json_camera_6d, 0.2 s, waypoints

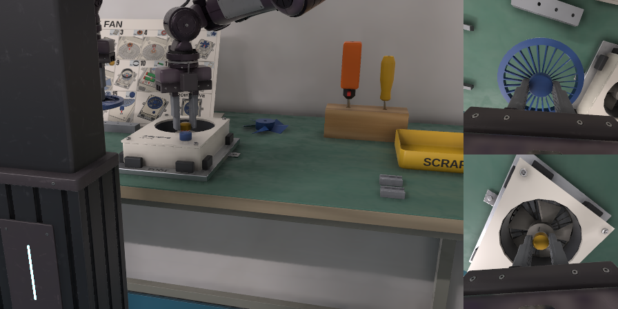R -102 -68 1092, 0 95 30, 91 -12 39, 26. L -315 -134 1127, 0 95 31, 100 2 -7, 37. Base. Camera 337, 0 -95 -31
{"right": {"position": [-0.102, -0.068, 1.092], "rotation": [-0.404, -0.279, 0.871, 0.915, -0.121, 0.385], "gripper": 0.026}, "left": {"position": [-0.315, -0.134, 1.127], "rotation": [0.069, -0.307, 0.949, 0.998, 0.022, -0.066], "gripper": 0.037}, "base": [0.000, 0.000, 0.000]}

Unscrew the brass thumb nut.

{"right": {"position": [-0.102, -0.068, 1.092], "rotation": [-0.402, -0.278, 0.872, 0.916, -0.121, 0.384], "gripper": 0.041}, "left": {"position": [-0.315, -0.134, 1.126], "rotation": [0.069, -0.308, 0.949, 0.998, 0.022, -0.066], "gripper": 0.027}, "base": [0.000, 0.000, 0.000]}
